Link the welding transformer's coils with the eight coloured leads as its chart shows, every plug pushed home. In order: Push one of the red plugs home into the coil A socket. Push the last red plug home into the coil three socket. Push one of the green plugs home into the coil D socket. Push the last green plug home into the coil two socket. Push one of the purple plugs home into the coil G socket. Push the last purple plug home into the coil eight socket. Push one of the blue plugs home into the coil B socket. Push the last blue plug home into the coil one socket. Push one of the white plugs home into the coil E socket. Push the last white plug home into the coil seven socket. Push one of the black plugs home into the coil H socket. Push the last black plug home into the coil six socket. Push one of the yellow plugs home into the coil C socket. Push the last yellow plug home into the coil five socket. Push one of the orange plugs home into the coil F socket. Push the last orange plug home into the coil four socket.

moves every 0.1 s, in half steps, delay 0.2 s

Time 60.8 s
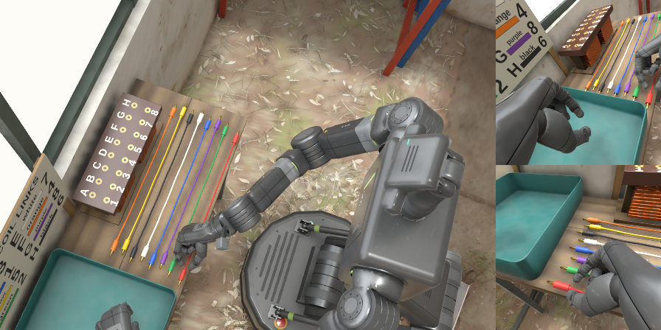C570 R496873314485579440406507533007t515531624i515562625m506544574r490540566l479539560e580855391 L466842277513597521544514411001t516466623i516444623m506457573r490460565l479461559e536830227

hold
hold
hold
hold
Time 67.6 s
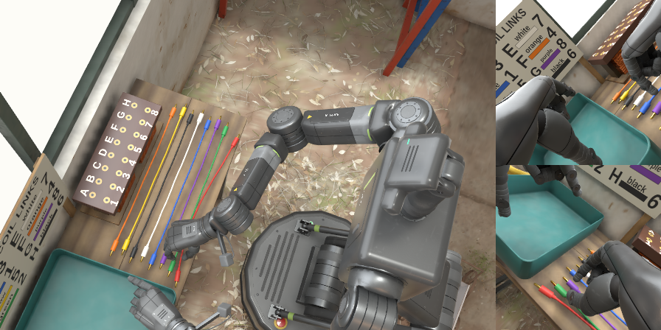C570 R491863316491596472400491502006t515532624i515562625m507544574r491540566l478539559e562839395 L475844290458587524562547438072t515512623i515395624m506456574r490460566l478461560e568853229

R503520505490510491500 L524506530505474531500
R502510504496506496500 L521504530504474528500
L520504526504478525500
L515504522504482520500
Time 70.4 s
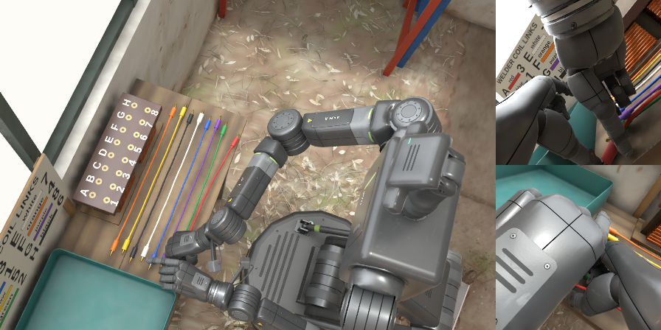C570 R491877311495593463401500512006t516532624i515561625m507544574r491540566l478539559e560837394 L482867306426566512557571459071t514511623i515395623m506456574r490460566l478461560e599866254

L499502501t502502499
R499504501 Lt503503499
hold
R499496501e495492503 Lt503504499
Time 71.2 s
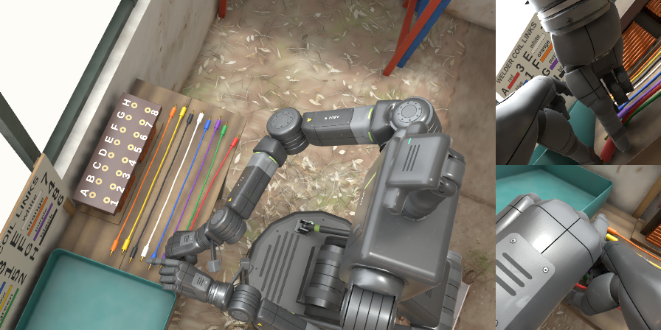C570 R491876311495593463401500512002t515534624i516559626m507544574r491540566l478539559e559836395 L482867306426567511558571459071t514511623i515395623m506456574r490460566l478461560e598866254

Rt500502500i500499500 Lt503504499
Rt501504499i501495498m500500499
Rt501508498i501491497m500500497r500500497l501501498 Lt504504499
hold
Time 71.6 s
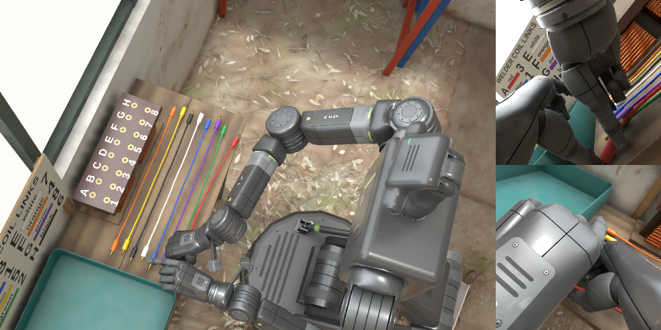C570 R491876311495593463401500512000t515536625i516557626m507544574r491540566l478539559e559835395 L482867306426567511558571459072t514512623i515395623m506456574r490460566l478461560e598866254

Rm500500497l501501497
Rt500507498i501492498m500500497r499500497 Lt504504499
Rm500500497l500500498
Rt501508497i502491497m500500497r500500497l500500498
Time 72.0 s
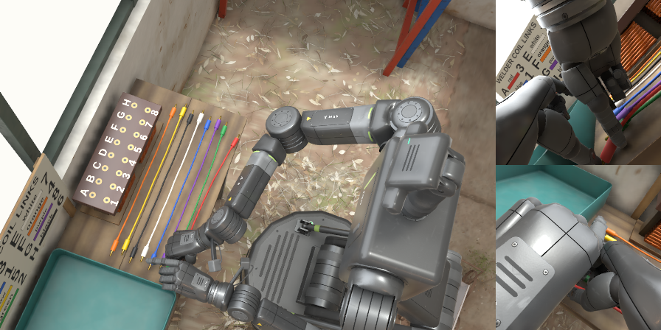C570 R491876311495593463401500512000t515537625i516556626m507544571r491540563l479540557e559835395 L482867306426567511558570459072t515512623i515395623m506456574r490460566l478461560e598866254

Rm500500497r500501497l500500498
Rt501509497i502490496m500500497l500501498
R500490503500498500500t501511497i502489496m500500497r500501498l500501498 L500494503
R502466510504494504500t501512496i502488495m500500497r500501498l500501498 L501470501
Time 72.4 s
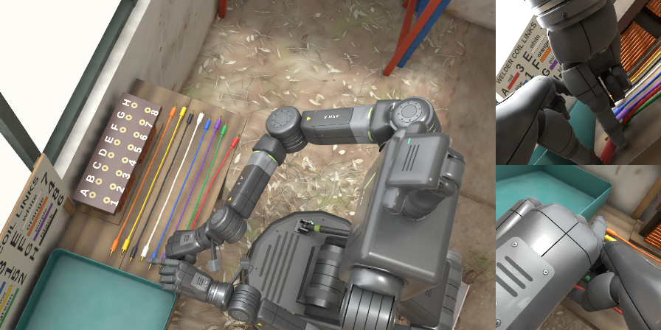C570 R491876312495593463401500512000t516537624i517555626m507544567r490541559l479540554e559835395 L482867306426567511558570459072t515512623i515395623m506456574r490460566l478461560e598866254

R502442518510490507500i502487496r500501498l500501498 L504444501t504504499
R504428522515486508500t500512496m500501498 L506428500
R501426523516484509500r499501499e477452525 L505422494t498494502i500511502
R499430516521480513500t500510497i501489496e476446518 L503424481t497487503i500516502
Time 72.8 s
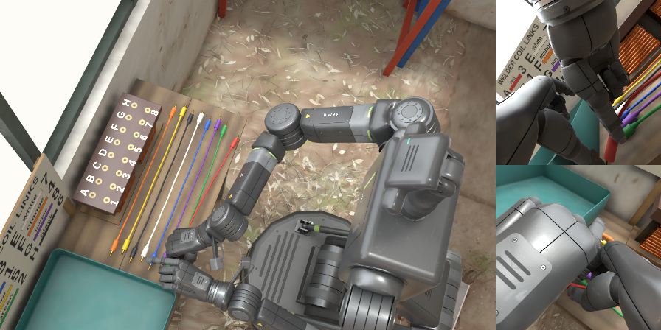C570 R491868313494594467400496507000t516538624i517555626m507544564r490542557l478541552e557831398 L482860306427567511558570459076t518516622i515395623m506456574r490460566l478461560e596866252

R498438511526476516500t501507498i501493497e475446513 L499426459t497486502i500516501
R496444507528474517500t501506499i501494498m500500502r500500501l501500501e475450507 L496438429t498489501i499512500
R495450506529474515500m500499503r500500502l501499501e478452504 L495448415t499489500i500512500
R495450503528474517500r500499502l501499502e479450503 L496458424t500489500i500512500
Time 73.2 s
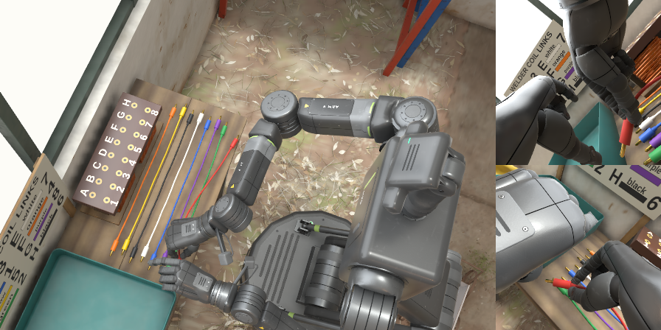C570 R491856317489597480401487492000t515537624i517555626m507545563r489543556l478542551e552821401 L482846300426567512558571459054t516503625i515412625m506456574r490460566l478461560e590863243

R496450502528474517500m500499502 L499470448t500489500i500512500
R495452506526474516500 L499484475t500490500i500512500
R495452509528474517500 Lt500490500i500512500
R492456509528474517500 Lt500491500i500505500
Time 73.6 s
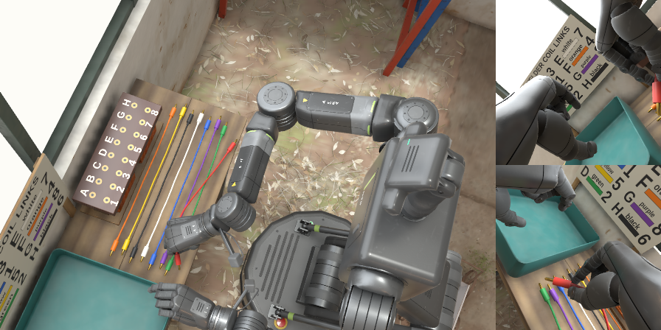C570 R489846318480598497406480471000t515538625i517555626m507544566r490542559l479541553e548811402 L482839287427567512558571459034t515490625i515426625m506456574r490460566l478461560e589856230

R489458509528472517500 L499500504500500497500t500490500i500505500
R485460514526474516500 L496500510498502490500t500489500
R481464518528474517500 L492500517496506480500t500499499
R476468521528474517500 L487502523494510471500t501495498i501507498m500500499r500500499l500500499
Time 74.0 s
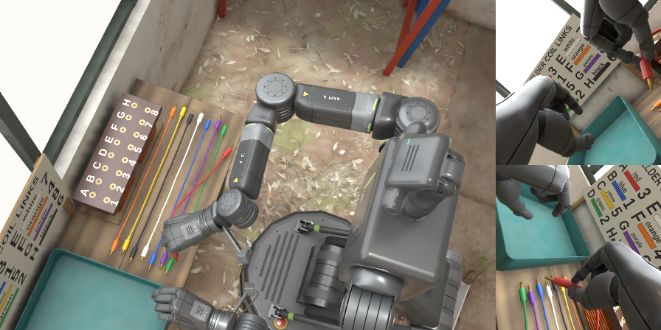C570 R487838320468594510416477451000t515538625i517555626m507544566r490542559l479541553e547803403 L481839287427568512559570459018t515478625i515435626m506457574r490460566l478461560e587856229

R470472524528474517500 L483502528492512466500t500496500i500501500m500500501r500499500l501500500
R465476530528474517500e501458517 L482502529494512465500t500496500i500502500m500500501r500499500
R461480535528474517500 L483502531492512464500t500494499i500504499m500500498r500500499l500500499
R454484542528474517500 L485502529492512464500t500498500i500498500m499500500r500501500l500500501
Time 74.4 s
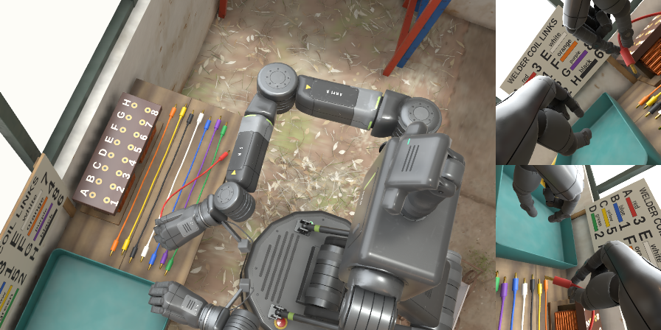C570 R481832324455587521429479433000t515538625i517555626m507544566r490542559l479541553e546795406 L479840291442581513568556452010t515472624i516439625m506457574r490460566l479461559e570850224

R449490545528474517500 L483504531492514464500m500500501l500500501
R445494550528474517500t501508497i501491497r500500501 L483506531494516465500m500500501r500500501l500500501
R441496551528472517500t501509497i501490497r500501500 L482510532495518466500
R436496553528472517500t501510497i501489496m500501499r500501499l500500499 L482514535497522468500
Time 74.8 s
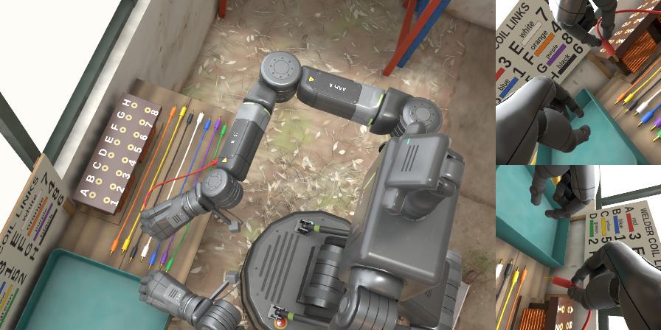C570 R471829332441576528444487418000t515537625i517555626m507544566r490542559l479541553e548790410 L476842297465593513575536444008t515470624i516438625m506456575r490460566l479461560e553842225

R432498555524476516500t501511497i502488496m500501498r500501498l500501498e503476508 L479518538498526472500
R430502548518482513500t501513496i502487495m500501497r500501498 L480524541501528474500
R427504542512488508500t501512496i502488496 L480528541503530479500
R428504532t500508497i501492497r500500499 L480532541506534481500
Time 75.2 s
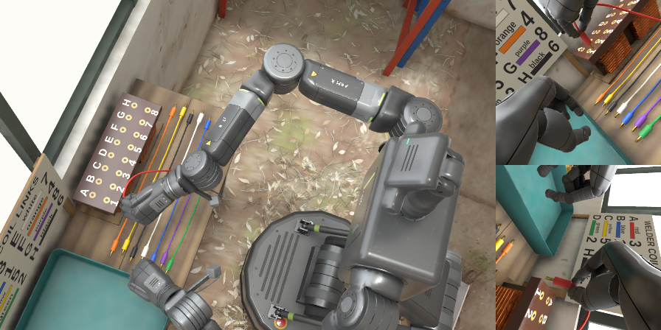C570 R457829343429564529460497408000t515538625i516555626m507545565r490543558l478541552e548786412 L473846304488598514571519432008t515470624i516437625m506456574r490460566l478461560e541839231

R432506528501498501500t500507498m500500501r500499500 L481534539508534485500
R444510520t501508497i502491497r500499501l501499501 L482534538508532488500
R457514518t500507498i501492498m500499502 L485530535507528490500
R475518513t501507498r500500501 L487520526507522493500
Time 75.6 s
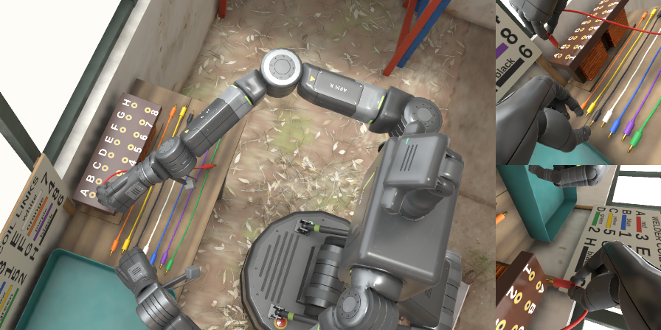C570 R443830349427562529464500407000t515538625i516555626m507545564r490542557l478542551e546785405 L469853311504598519556513418008t515470624i516437625m506456574r490460566l478461560e534839239

R489520506m500499502r500500501l500500501 L494514519505516494500
R499512501
Rl500500501
hold
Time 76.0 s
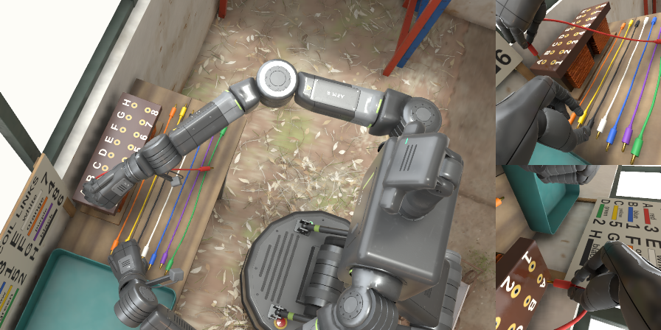C570 R437834350426562528464500407000t515537625i516555626m507544566r490542559l478541553e545788401 L467857316513597522544514411008t515470624i516437625m506456574r490460566l478461560e531839244

hold
L501498501
hold
R506500503
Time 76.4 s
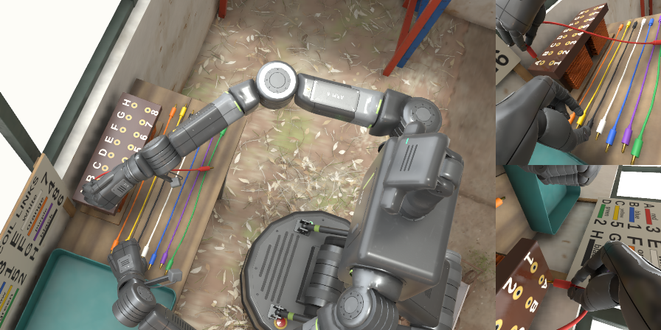C570 R437834350426561528464500407000t515537625i516555626m507544567r490542559l478541553e545788401 L467857316512597522545514412008t515470624i516437625m506456574r490460566l478461560e531839244

R510502504499500501500
R513506504e503500508
R511506502
R507508501
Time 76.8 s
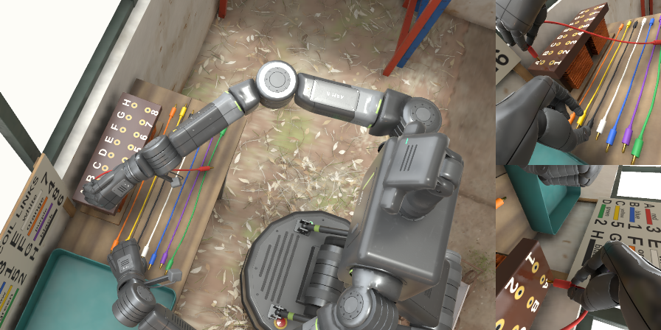C570 R438835351426561528464499407000t515537625i516555626m507544567r490542559l478541553e545788403 L467857316512597522545514412008t515470624i516437625m506456574r490460566l478461560e531839244

R504508501
R503508500
hold
hold
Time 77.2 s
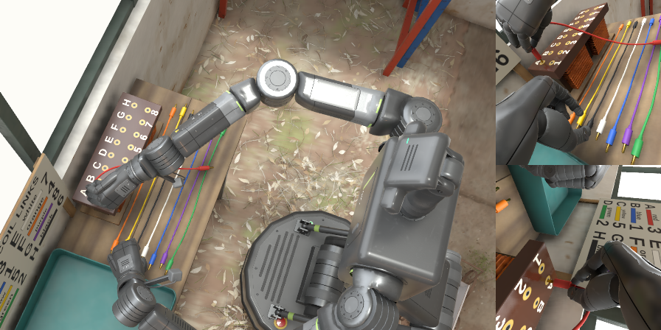C570 R439837351426561528464499407000t515537625i516555626m507544567r490542559l478541553e545789403 L467857316512597522545514412008t515470624i516437625m506456574r490460566l478461560e531838244

Rt501509498i502491497
R503500503t501510497i502490496m500500499
Rt501512496i502488495r500500499l500500499
R499502504t502517494i503482493m500501498
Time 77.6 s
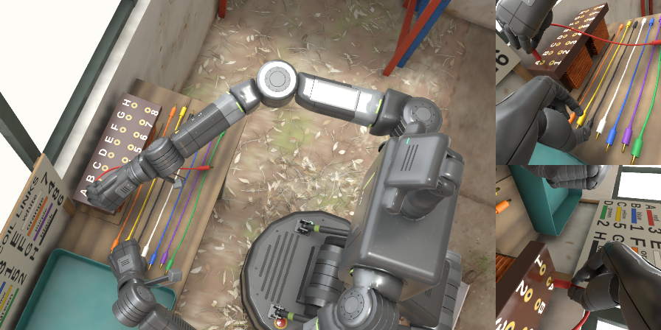C570 R439837351426561528464499407000t515538625i516555626m507544566r490542559l478541553e545789403 L467857316512597522545514412008t515470624i516437625m506456574r490460566l478461560e531838244

R496502507t502523491i504476490r500501498l500501499
R496504507m500501498l500501499
R500508506501500499500i503476489
R502512504r500500499l500500499
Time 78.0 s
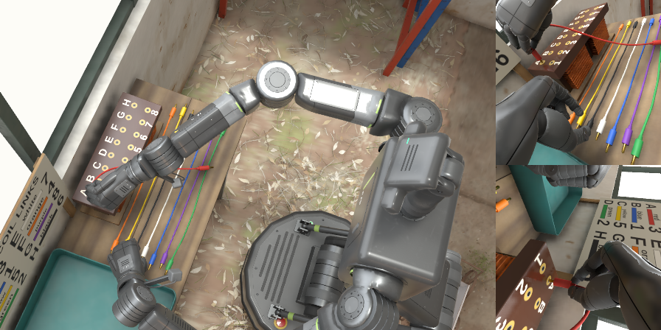C570 R438837351426561528464499407000t515539625i517555626m507545564r490543557l478541552e545789402 L467857316512597522545514412008t515470624i516437625m506456574r490460566l478461560e531838244

R504516504
R503516505
R506520508501500499500
R508524509
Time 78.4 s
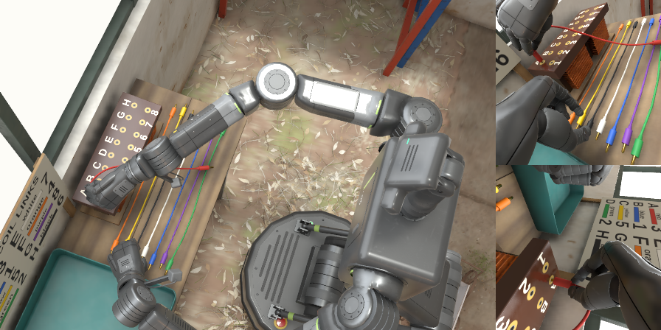C570 R438839351426561528464499407000t515539625i517555626m507545564r490543556l478541551e545790402 L467857316512597522545514412008t515470624i516437625m506456574r490460566l478461560e531838245

R508526509
R503526508
R502524507
R503520505
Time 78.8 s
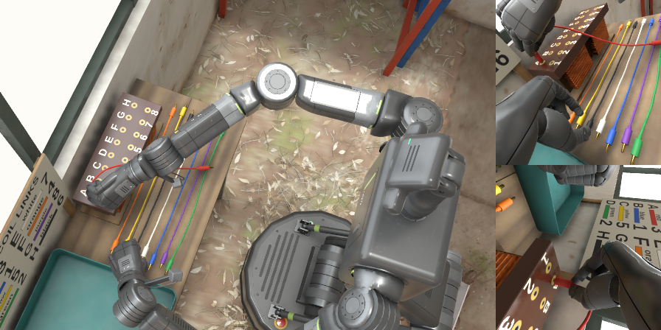C570 R438840352425561528464499407000t514539624i517555626m507545564r490543556l478541551e545791402 L467857316512597522545514412008t515470624i516437625m506456574r490460566l478461560e531838245

hold
hold
R504508504t503521492i504477490
R503496503t502511495i502486494m500499503r500499502l501499502
R503494503t501499499i500500498m499500505r500499504l501499503
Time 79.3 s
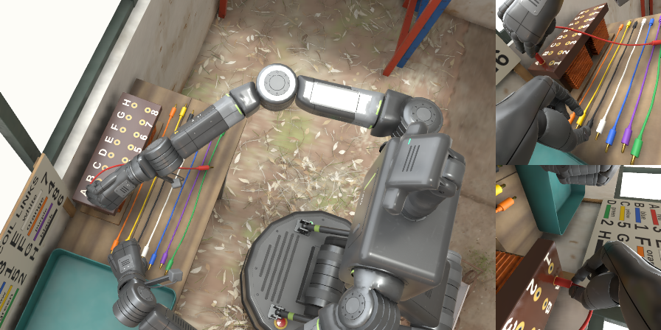C570 R438840352425561528464499407000t514539624i516555626m507545564r490543556l478541551e545791402 L467857316512597522545514412008t515470624i516437625m506456574r490460566l478461560e531838245

R506492500t501499500i500500499m499499509r500498508l501498507
R522482493t500493500i499506499l500499504
R543468485t500490500i499508499m500499504r500499505
R571458475t500492500i499507500m500500502l500500502e514476545
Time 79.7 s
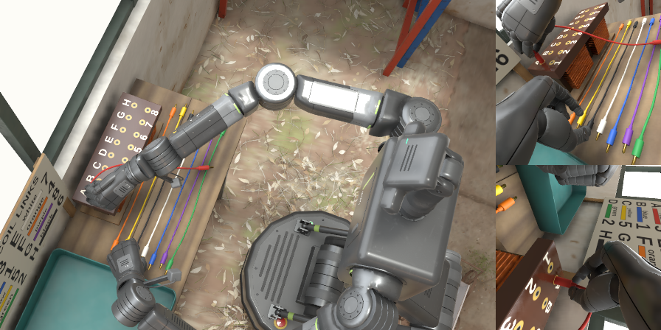C570 R438840352427562528464500407000t515538624i516557626m506544571r490541562l479539556e545790403 L467857316512597522545514412008t515470624i516437625m506456574r490460566l478461560e531839244

R589456470499502499500t501499500i500502500
R596466476490508499500i500498501
R590476489480518501500t500503500l501500501
R573490506473524500500
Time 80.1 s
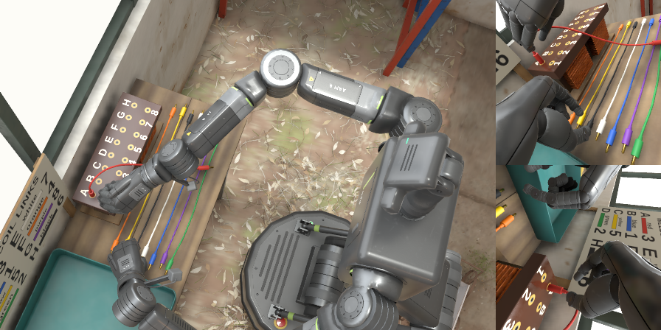C570 R452833347427562528463499407008t515530624i515563625m506544574r490540566l478539559e549787413 L467857316512597522545514412008t515470624i516437625m506456574r490460566l478461560e531839244

R555500517470526500500
R541506523469528499500
R537510525469528499500
R534508525469528502500
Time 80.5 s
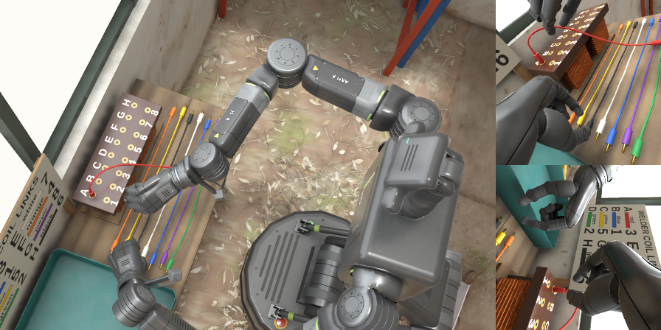C570 R465831348431567528449483415005t515532624i515561626m506544574r490540566l479539559e554797421 L467857316512597522545514412008t515470624i516437625m506456574r490460566l478461560e531839244

R535510526469526502500
R537510525469526502500
R537510525469528499500e526544516
R535508526470528500500
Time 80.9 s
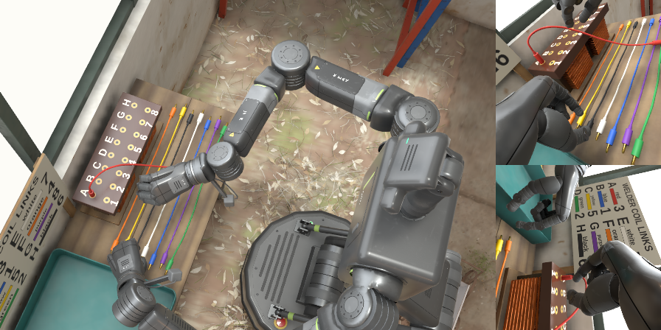C570 R472834353436572525435466432005t515532624i515561626m506544574r490540566l479539559e559808426 L467857316512597522545514412008t515470624i516437625m506456574r490460566l478461560e531839244

R535508526470528500500
R535512526470528500500
R537512525469526499500
R535510526467526500500
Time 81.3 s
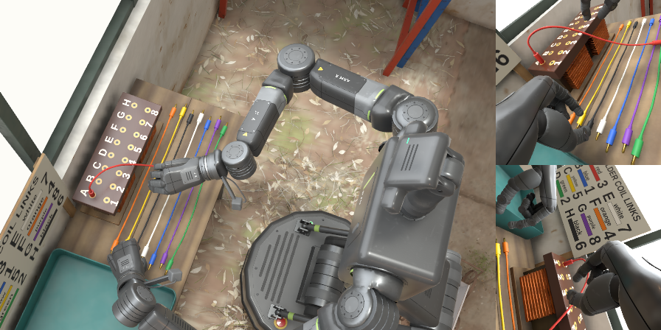C570 R479836357440577521424454453005t515533624i515561626m506544574r490540566l479539559e565817428 L467857316512597522545514412008t515470624i516437625m506456574r490460566l478461560e531838244

R535512526469526502500
R537514525470528500500
R535516526470528500500t500502500i500496500e530536503
R535516526470528500500t500504500i501494500e530532503
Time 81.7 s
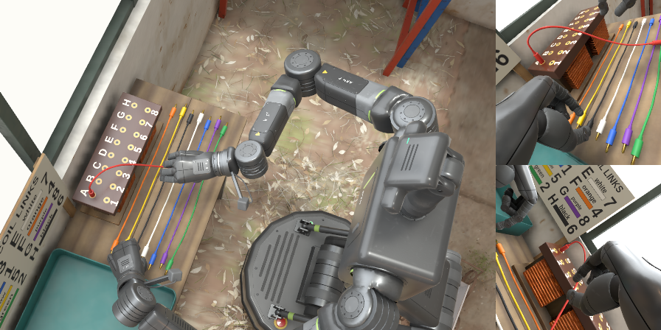C570 R485839362443581514418447479005t515533624i515561626m506544574r490540566l479539559e571826430 L467857316512597522545514412008t515470624i516437625m506456574r490460566l478461560e531838244

R535516526470526500500i501493499 L503498505t500498500i500501500
R537518525469528499500t500504500i501493499 L514498532500502497500t500496499i500503499m500500499r500500499l501500499
R537518528467528500500t500504500 L528498562498504493500t500498500i500501500m500500501r499500500
R535520526469528502500t500504500i500497500 L540498590497506492500t500497499i500502499m500500499r500500499l500500499
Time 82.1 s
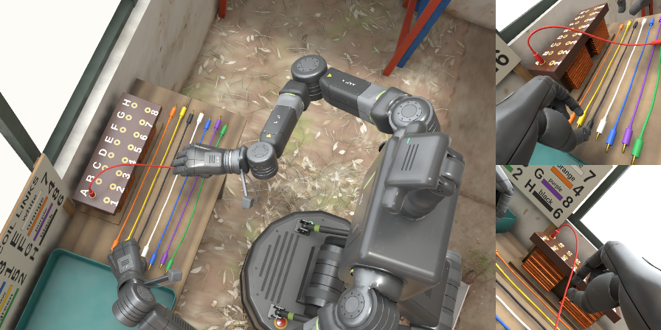C570 R492842367445583507417445505000t515536624i516555625m506544574r490540566l479539559e578833430 L467857317512597522545514412007t515469624i516438625m506456574r490460566l478461560e531839245

R537520528470526500500t500504500 L545498605495506490500t500494499i500506499m500500497r500499498l500500498
R535522526470526500500t500504500 L550502612497506489500t500501501i500500501m499500500r500500501l500500501
R537522525470528500500t500503499i500496499e535528499 L550502615497506489500t500499500i500500501m500500501r500500501l501500500
R535524526470528500500t501508497i502491497m500500497r500500498l500500498 L550504612497506489500t500504501i500496501m500500502l500500501
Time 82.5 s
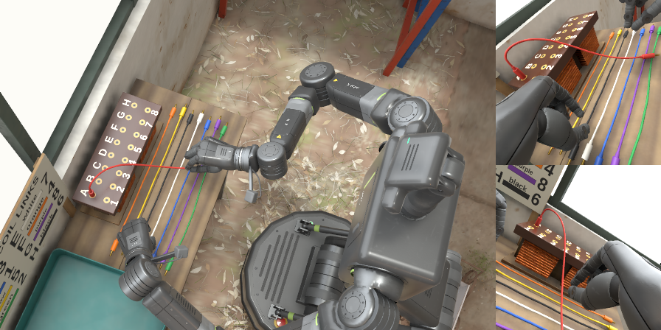C570 R500847372446584498421450535000t515540625i516552626m506544574r490540566l479539559e586840430 L476858337521596519541509409000t515464623i516442625m506456572r490460565l479461559e527840257

R537524525469526499500t500505498i501494498r500500497 L550502612497504489500
R537526525469526499500m500500497l500500497 L550504612497504489500
R537524525470528500500m500500497r500500497 L551508610498506490500
R537524525470528500500r500501498l500501498 L550516603498506490500
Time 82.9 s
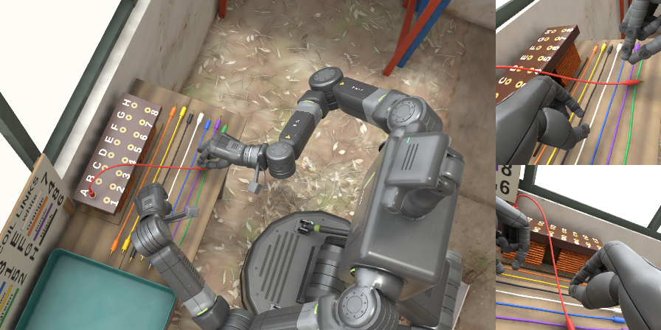C570 R506851376445583491428459556000t515540624i517551625m506544571r490540564l479539558e594845430 L484859357528595516539504408005t515467624i516439625m506456574r490460566l478461560e525841273

R537526525470528500500 L547526588500504492500
R535526524469526502500t501504499r500501499 L541538559500502494500
R535526524469526502500m500500499e545516498 L531544528
R537526522469528499500e544514499 L520532507
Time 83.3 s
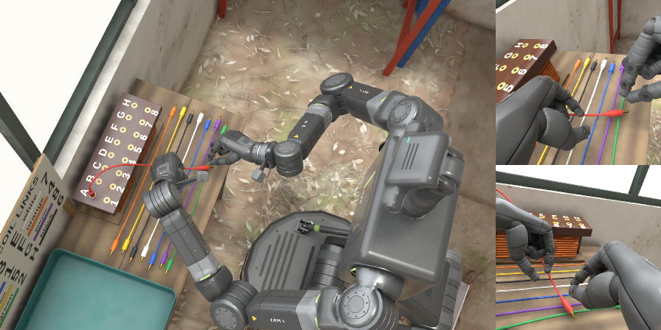C570 R513857381443581484441473576000t515540624i517551625m506544569r490541561l479540555e603850428 L494863376535593513536500407006t515468624i516439626m506456574r490460566l478461560e527841286

R537526522469528499500i501496499
R531534520470526500500
R521542516476522500500
R500548506484516499500
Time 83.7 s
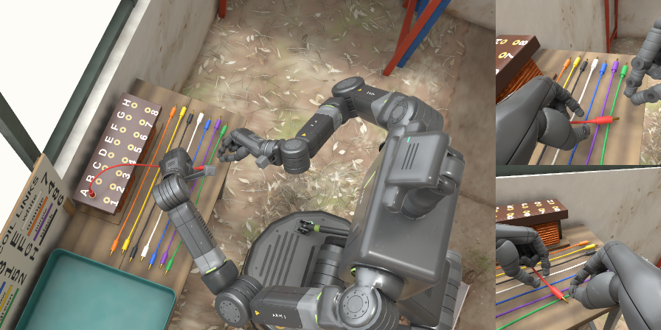C570 R520863386439576477458493590000t515540624i517552626m506544568r490541561l479540555e613853428 L497868378535593513536500407006t515468624i516439626m506456574r490460566l478461560e529843287

R486546495t500504498e502510486
R484530491
R493512496500500500500
Rt500504499
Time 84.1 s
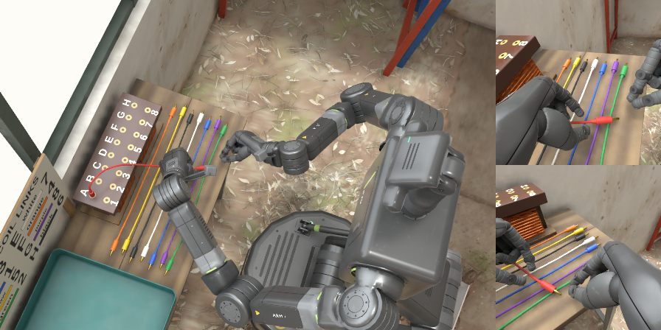C570 R519871387437574476465500593000t515540624i517551626m506544568r490541561l479540555e615855425 L497868378535593513536500407006t515468624i516439626m506456574r490460566l478461560e529843286

R503498500 L501498499
hold
Ri501497499
hold
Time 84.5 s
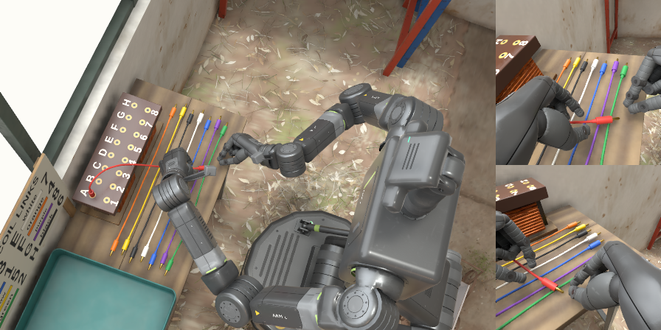C570 R519872387437574476464500593000t515539624i518550625m506544568r490541561l479540555e615855425 L497868378535593513536500407006t515468624i516439626m506456574r490460566l478461560e529843286

R501498496t500504498 L500498497
Ri500499499m500500501 L498498496
Rr500500501l500500501
R500498497
Rr499500500 L501498499
Rl500500499
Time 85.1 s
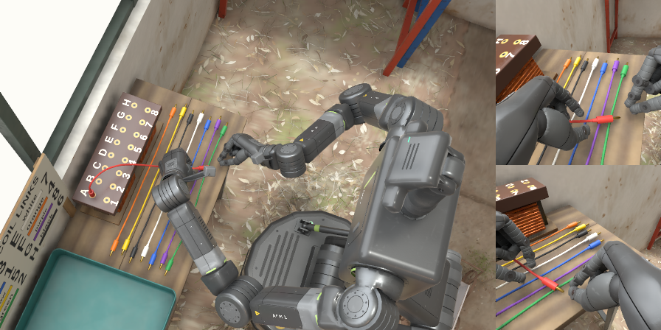C570 R518872386437574476464500593000t514538624i518549625m506544569r490541562l478540556e615855425 L497868378535593513536500407006t515468624i516439626m506456574r490460566l478461560e529843286

R497498497500504500500
R490502491500512500500m500500499r500500499
R481506485500522500500l501500500
R476510481500526500500
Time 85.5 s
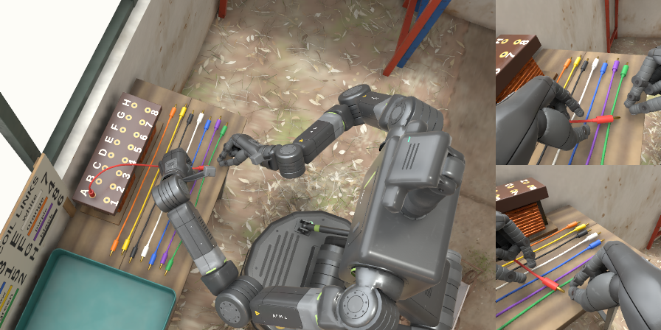C570 R518872386437574478467500595000t514538624i518549625m506544569r490541561l478540555e613856423 L497868378535593513536500407006t515468624i516439626m506456574r490460566l478461560e529843286

R478512483500524500500
R485514487500518500500
R494516492t500504499i500501500
R500516497
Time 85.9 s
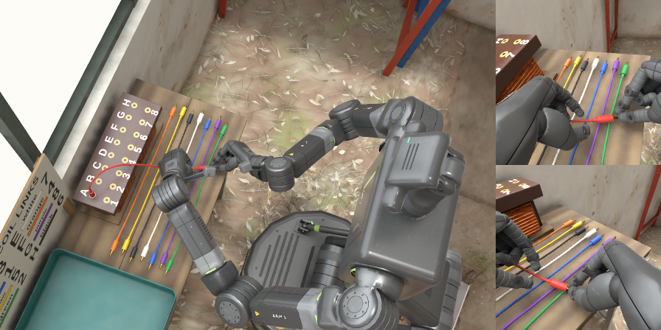C570 R513875383434574489483500599000t514538624i518549625m506544568r490541561l479540555e607861412 L497868378535593513536500407006t515468624i516439626m506456574r490460566l478461560e529843286

R501514501
Rt500505498
Rt500505498
hold
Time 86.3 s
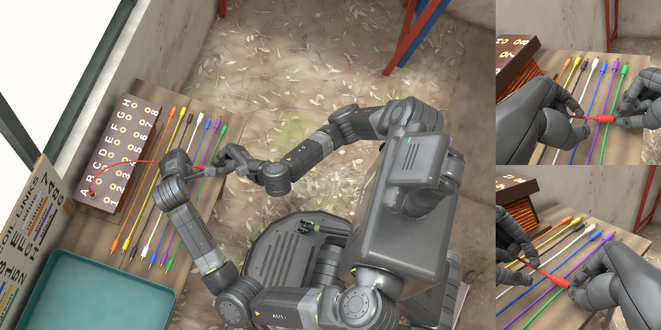C570 R513877383434574489484500599000t515537624i518548625m506544568r490541561l479540555e608861412 L497868378535593513536500407006t515468624i516439626m506456574r490460566l478461560e529843286

R501502499t500504498i500502500
hold
R501502499
Ri500502500
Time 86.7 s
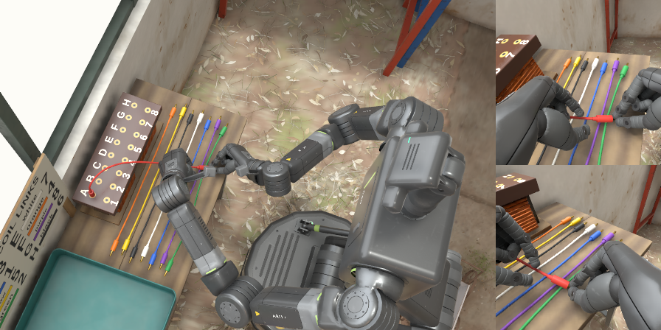C570 R513877383434574489484500599000t515537623i518548625m506544568r490541561l479540555e608861411 L497868378535593513536500407006t515468624i516439626m506456574r490460566l478461560e529843286

hold
hold
hold
hold
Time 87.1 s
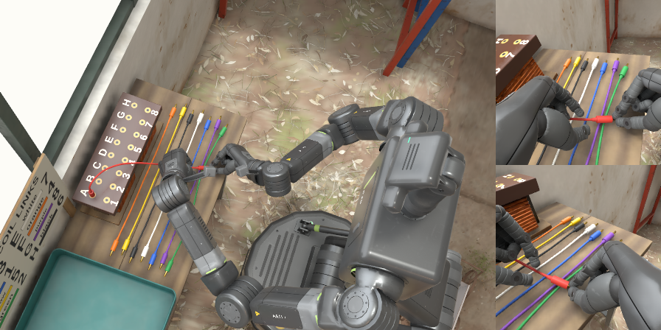C570 R513877383434574489484500599000t515537623i518548625m506544568r490541561l479540555e608861411 L497868378535593513536500407006t515468624i516439626m506456574r490460566l478461560e529843286

hold
hold
Ri500503500
Ri500503500
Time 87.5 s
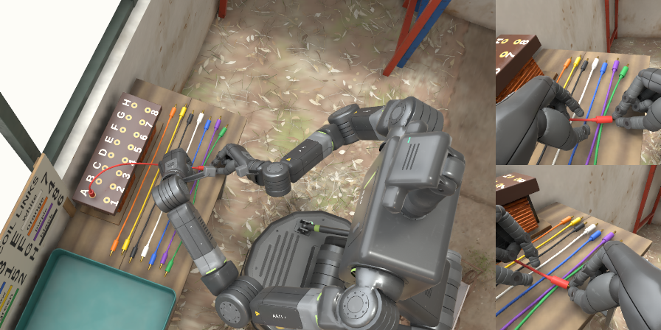C570 R513877383434574489484500599000t515537623i518548625m506544568r490541561l479540555e608861411 L497868378535593513536500407006t515468624i516439626m506456574r490460566l478461560e529843286

Ri500503500
L503500500500504500500
Rt499503499 L509504505499512501500
L515508511499522504500
